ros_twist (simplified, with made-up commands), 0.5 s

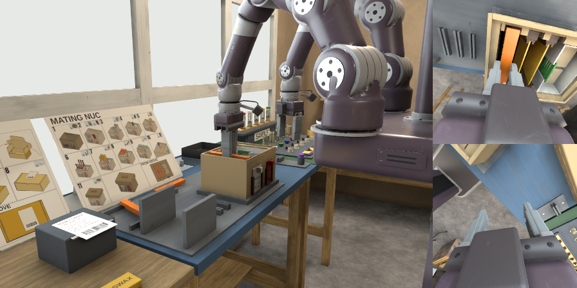R 370 -235 156, 0 0 -100, 90 -43 0, 70. L 437 42 138, 1 0 -100, 8 -100 0, 19. Base. Camera -121 855 379, 58 -78 -21, -80 -60 -1

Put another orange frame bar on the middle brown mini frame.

right_twist: {linear: {x: 0.000, y: 0.000, z: 0.000}, angular: {x: 0.00, y: 0.00, z: 0.00}}
right_gripper: {position: 0.070}
left_twist: {linear: {x: 0.000, y: -0.001, z: 0.013}, angular: {x: 0.00, y: 0.00, z: 0.00}}
left_gripper: {position: 0.034}
cmd_vel: {linear: {x: 0.000, y: 0.000}, angular: {z: 0.000}}
